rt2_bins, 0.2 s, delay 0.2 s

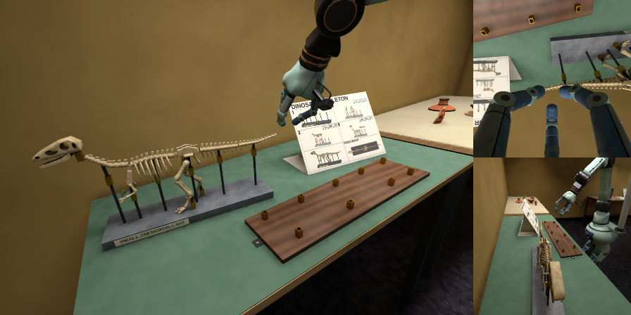R 498 199 273, 53 -3 -85, 57 75 33, 26, tips 0 -21 147, 18 10 147, -19 10 147. Base. Camera 70 576 408, 82 -41 -39, -48 -87 -9

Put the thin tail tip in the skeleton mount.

1 128 128 128 128 128 128 209 128 128 128 128 128 128 128 128 128 128 128 128
